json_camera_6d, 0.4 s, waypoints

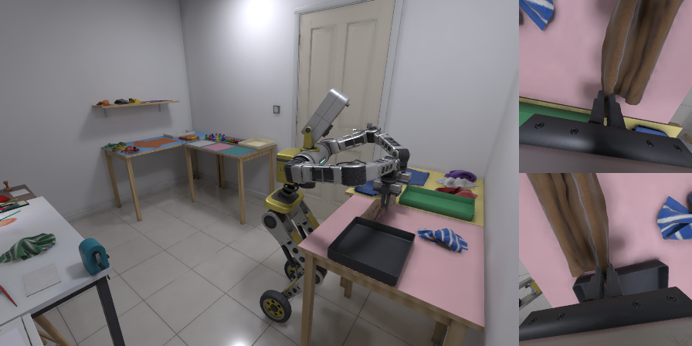R 588 154 1187, 4 94 33, 76 19 -62, 7. L 704 108 1312, 3 95 32, -76 -19 62, 6. Base. Camera 1429, -2 -94 -34
{"right": {"position": [0.588, 0.154, 1.187], "rotation": [0.648, -0.273, 0.711, 0.761, 0.186, -0.622], "gripper": 0.007}, "left": {"position": [0.704, 0.108, 1.312], "rotation": [-0.651, 0.266, -0.711, -0.758, -0.189, 0.624], "gripper": 0.006}, "base": [0.000, 0.000, 0.000]}

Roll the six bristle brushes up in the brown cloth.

{"right": {"position": [0.538, 0.132, 1.221], "rotation": [0.648, -0.269, 0.713, 0.757, 0.125, -0.641], "gripper": 0.007}, "left": {"position": [0.653, 0.085, 1.347], "rotation": [-0.651, 0.271, -0.709, -0.754, -0.124, 0.645], "gripper": 0.006}, "base": [0.000, 0.000, 0.000]}
